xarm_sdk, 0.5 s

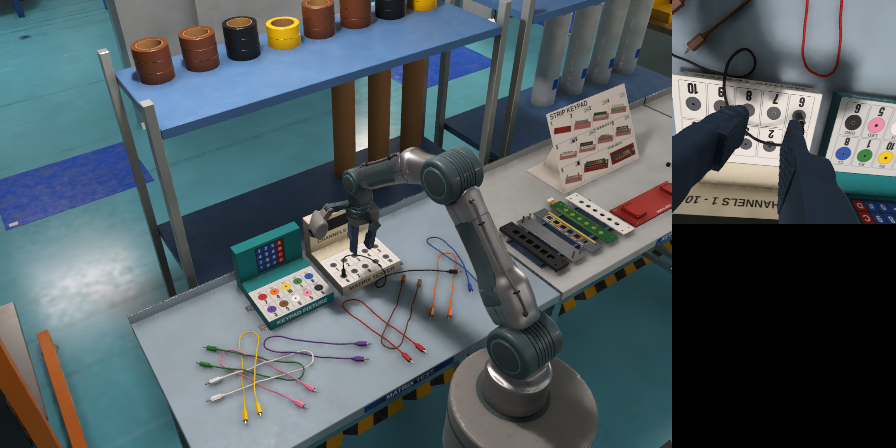R 635 29 154, 4 5 -100, 19 98 6, 33. Base. Camera -483 817 1347, 65 -42 -63, -56 -82 -3
arm.set_servo_cartesian([634.8, 29.0, 153.9, 176.8, 2.0, 169.0])
arm.set_gripper_position(307)
base.move(0.0, 0.0, 0.0)

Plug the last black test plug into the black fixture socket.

arm.set_servo_cartesian([595.5, -83.4, 154.8, 168.8, -13.9, 196.5])
base.move(0.0, 0.2, 0.0)
